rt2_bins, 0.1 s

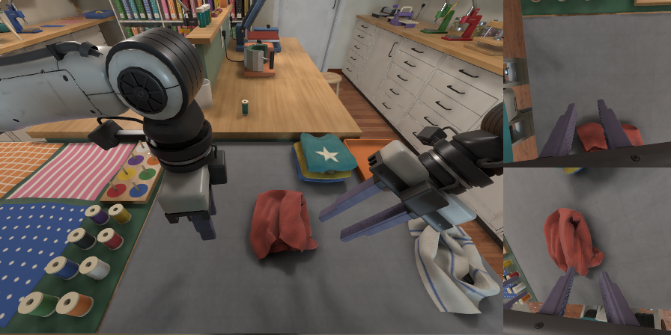R 321 -161 928, 1 53 -85, -50 -73 -46, 44. L 321 79 938, 0 0 -100, 99 12 0, 38. Base. Head 0 46. Camera 151 0 1257, 70 0 -72, 0 -100 0

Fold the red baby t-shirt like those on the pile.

0 127 128 126 135 122 136 168 127 121 126 128 128 125 180 128 128 128 128 128
